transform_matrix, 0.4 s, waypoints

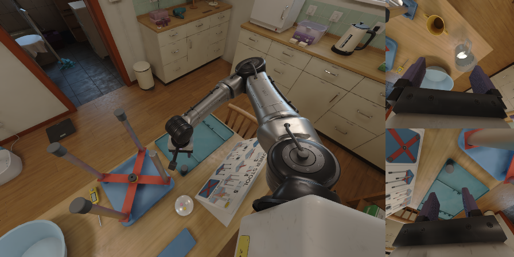R 339 -315 226, 0 0 -100, 94 33 0, 50. L 360 330 310, 0 0 -100, 0 100 0, 94. Base. Camera 188 -67 809, 22 -54 -81, -92 -38 0
right matrix: -0.328 0.945 -0.001 0.339 0.945 0.328 -0.002 -0.315 -0.001 -0.001 -1.000 0.226; gripper: 0.050
left matrix: -1.000 0.000 0.000 0.360 0.000 1.000 0.000 0.330 0.000 0.000 -1.000 0.310; gripper: 0.094
base: 0.000 0.000 0.000

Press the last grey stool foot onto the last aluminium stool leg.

right matrix: -0.327 0.945 0.001 0.339 0.945 0.327 -0.001 -0.315 -0.001 0.001 -1.000 0.064
